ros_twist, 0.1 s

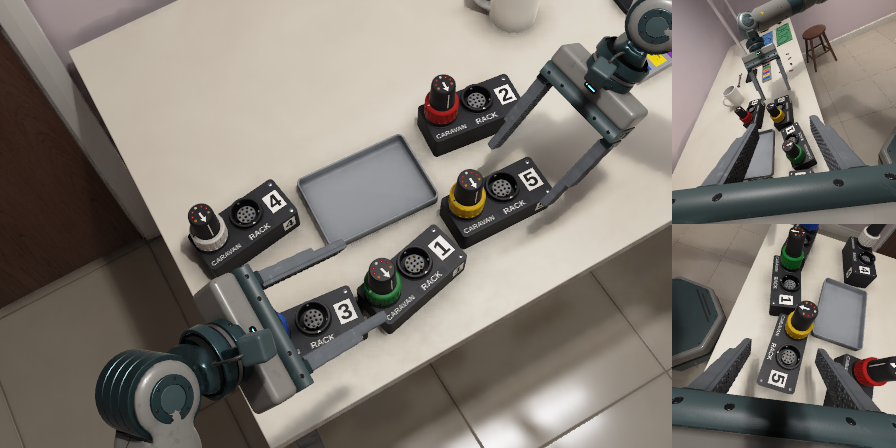R 365 -575 115, 37 48 -80, 84 -54 6, 96. L 498 -280 285, -42 -75 -51, -74 61 -29, 76. Camera 361 -11 1095, 20 -37 -91, -93 -36 -6

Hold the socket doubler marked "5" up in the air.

right_twist: {linear: {x: -0.039, y: -0.070, z: -0.072}, angular: {x: 0.04, y: 0.17, z: -0.36}}
right_gripper: {position: 0.096}
left_twist: {linear: {x: 0.000, y: 0.000, z: 0.000}, angular: {x: 0.00, y: 0.00, z: 0.00}}
left_gripper: {position: 0.076}
